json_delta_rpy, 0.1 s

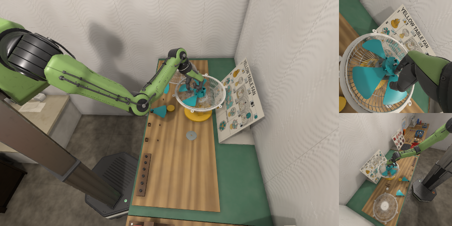R 520 -448 216, -24 -1 -97, 60 -79 -14, 15, tips 15 26 124, 15 68 125, 6 43 74, -10 40 66. Base. Camera -92 -714 887, 50 36 -79, 51 -86 -7

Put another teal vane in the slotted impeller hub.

{"arm": {"position": {"x": 0.7, "y": 1.1, "z": 7.3}, "rotation": {"roll": -0.2, "pitch": -0.1, "yaw": -0.3}}}
